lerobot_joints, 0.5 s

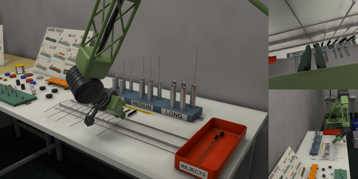R joints -5 48 105 -57 55 -33, 834 -94 811, -7 -70 -71, 100 -10 0, 14. Torso joints 562. Base. Camera 401 610 1206, 45 -83 -33, -88 -47 -1
{"j1.pos": -5.5, "j2.pos": 47.8, "j3.pos": 105.0, "j4.pos": -57.3, "j5.pos": 55.3, "j6.pos": -33.0, "grip.pos": 13, "t1.pos": 561.5, "forward.pos": 0.0, "left.pos": 0.0, "turn_left.pos": 0.0}

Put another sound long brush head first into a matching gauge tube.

{"j1.pos": -5.5, "j2.pos": 49.2, "j3.pos": 105.1, "j4.pos": -58.1, "j5.pos": 54.6, "j6.pos": -31.4, "grip.pos": 0, "t1.pos": 561.6, "forward.pos": 0.2, "left.pos": -0.1, "turn_left.pos": 0.0}
